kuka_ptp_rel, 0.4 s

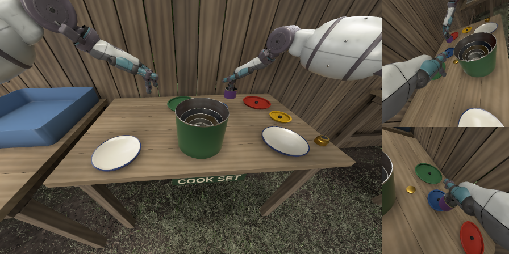R joints -40 126 82 88 96 -61 3, 865 -302 164, -4 -4 -100, 86 51 -6, 0, tips 73 128 91, 30 108 156, 5 142 153. L joints 129 56 -72 109 96 -72 4, 723 175 239, 0 1 -100, -64 76 0, 0, tips 73 -128 91, 30 -112 155, 6 -160 147. Torso joints 278. Base. Head -4 39. Camera 264 -6 438, 77 -5 -63, -7 -100 0

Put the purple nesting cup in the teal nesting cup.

R: PTP_REL {A1 5.56, A2 -1.78, A3 0.04, A4 11.80, A5 -1.83, A6 -3.46, A7 11.25}
L: PTP_REL {A1 0.09, A2 0.00, A3 0.04, A4 0.02, A5 0.04, A6 -0.06, A7 0.03}
